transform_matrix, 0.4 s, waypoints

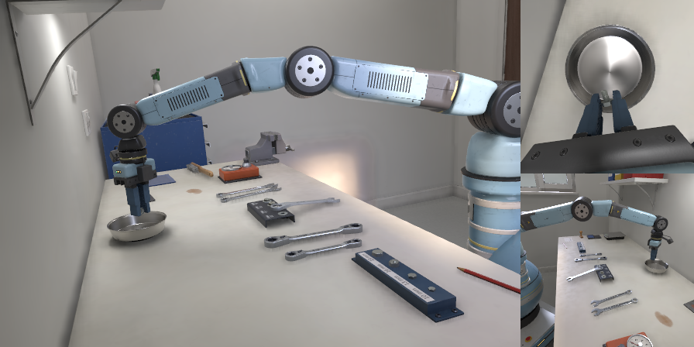R 965 460 78, 2 1 -100, -9 -100 -1, 20. Camera 217 1195 372, 46 -86 -22, -89 -46 -9
matrix: 0.996 -0.088 0.015 0.965 -0.088 -0.996 0.011 0.460 0.014 -0.013 -1.000 0.078; gripper: 0.020

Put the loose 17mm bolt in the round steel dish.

matrix: 0.996 -0.088 0.015 0.967 -0.089 -0.996 0.011 0.459 0.014 -0.013 -1.000 0.039; gripper: 0.000
